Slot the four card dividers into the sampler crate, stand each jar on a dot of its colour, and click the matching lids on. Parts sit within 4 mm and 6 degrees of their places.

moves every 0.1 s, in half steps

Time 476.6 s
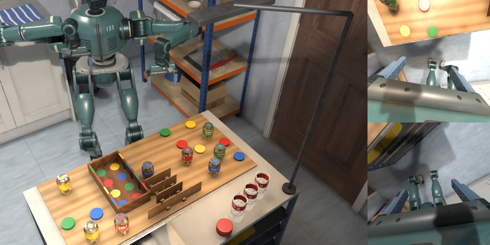C542 R380749615500600501403500477110e305706613 L479761607500600500403500476110e514717672

hold
B501500503
B504498509
B508496519
B513495530
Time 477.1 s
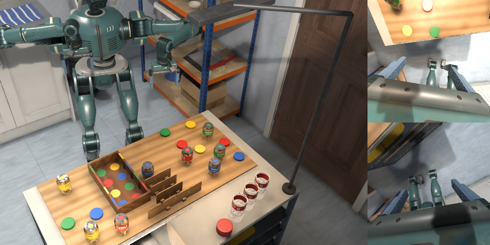C542 R382749613500600501404500473110e307705610 L482761608500600500404500473110e514717673

B517493539
B521492548
B524491555
B527490563
B530489569
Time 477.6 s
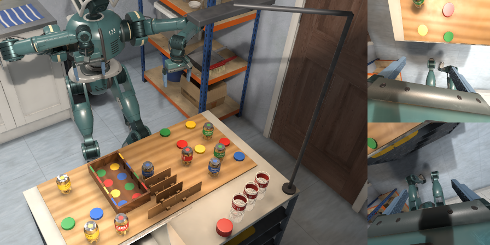C542 R399749600500600501411500455110e325705584 L498761615500600500411500454110e517717685

B532488574
B534487578
B534487580
B536487583
B536488582
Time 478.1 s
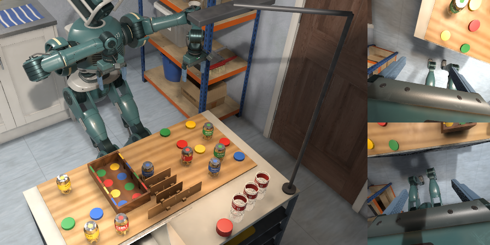C542 R427749589499600501428500431110e360705552 L518761631500600500428500430110e515717703

B536488583
B535488581
B533487578
B531488572
B529489567
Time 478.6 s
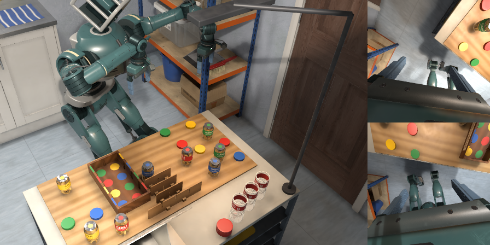C542 R457749586499600500450500413110e404705532 L532761652500600500451500413110e509717721

B527490562
B523491554
B519493546
B515494536
B511495527
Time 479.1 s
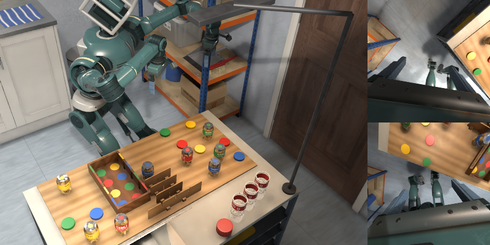C542 R476749588499600500466500406110e435705526 L537761667500600500467500406110e502717731

B507497517
hold
hold
hold
hold
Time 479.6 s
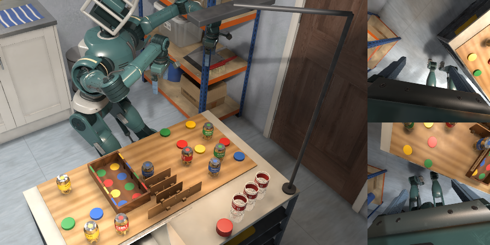C542 R477749589499600500468500405110e440705525 L538761669500600500468500405110e501717733

hold
hold
R501488491499504498500
R505480477499512498460
R510496450499530498460
R516524420500546500460
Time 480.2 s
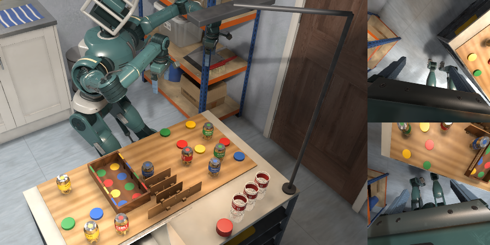C542 R479747584500600500458500409099e436706523 L538761669500600500468500405110e501717733

R519542400500558500460
R519546393500562500460e446534462
R519546393500564500460
R521544393500562500460
R521546393500562500460
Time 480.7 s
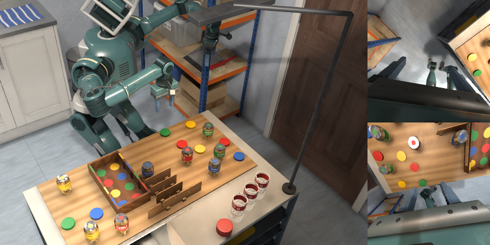C542 R484759557500600500417500444054e424715513 L538761669500600500469500405110e501717733

R521546393500564500500
R521546394499562498500
R521546394499562498500e480520490
R521546393500562500500e485516493
R521546393500562500500e494516496
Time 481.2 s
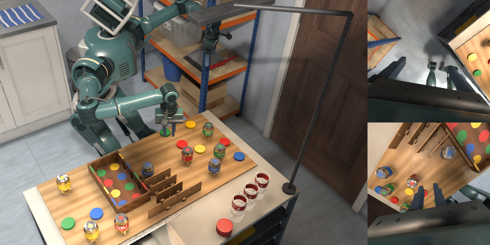C542 R489771528500600500400500499023e417722510 L538761669500600500468500405110e501717733

R521546393500562500500e501516497
R521546394499562498500
R521546394499562498500
R521546394500562500500
R523544398500560500500
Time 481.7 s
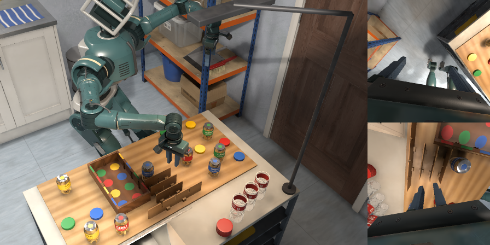C542 R495783500500600501415499553023e420727510 L538761669500600500469500405110e501717733

R522544403499558498500
R518542421499546498500
R514540444497534499500
R509534471498518501500
R507526489500506500500
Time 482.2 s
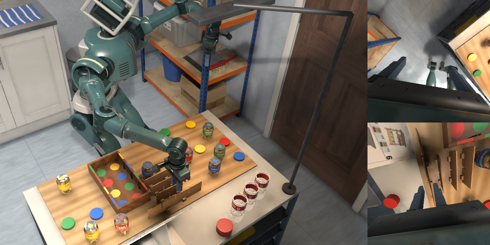C542 R498794482500600500441500581023e430732512 L538761669500600500469500405110e501717733

R504514499
hold
hold
hold
R498520501
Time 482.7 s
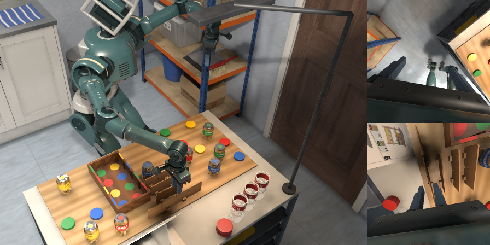C542 R499796482500600500441500581023e431733513 L538761669500600500469500405110e501717733

R496540499
R495552498
R497550499
R500544500
R502534499499500498494
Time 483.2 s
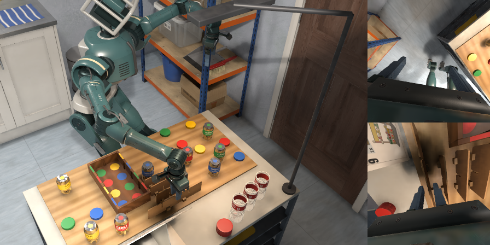C542 R498808481500600500441500581023e431738513 L538761669500600500469500405110e501717733

R500518500
R500506500500500500494
hold
R501500502500500500496
hold
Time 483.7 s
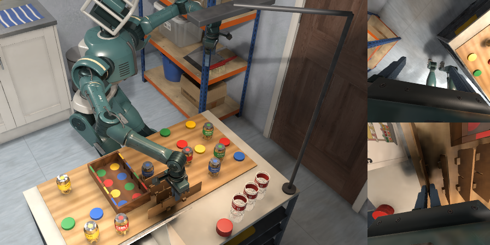C542 R498810481500600500441500581007e431739513 L538761669500600500469500405110e501717733

R499500498500500500497
hold
R500498500
R498482501
R498460501500500500497
